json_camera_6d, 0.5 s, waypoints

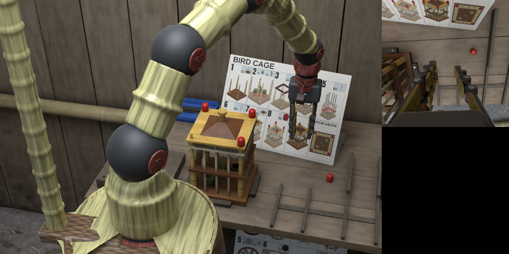R 339 13 1818, 3 82 57, 96 14 -25, 36. Base. Camera 1261, -4 -81 -58
{"arm": {"position": [0.339, 0.013, 1.818], "rotation": [0.282, -0.554, 0.783, 0.959, 0.136, -0.250], "gripper": 0.036}, "base": [0.000, 0.000, 0.000]}

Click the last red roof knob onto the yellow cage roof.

{"arm": {"position": [0.444, 0.128, 1.868], "rotation": [0.282, -0.559, 0.780, 0.958, 0.130, -0.254], "gripper": 0.036}, "base": [0.000, 0.000, 0.000]}
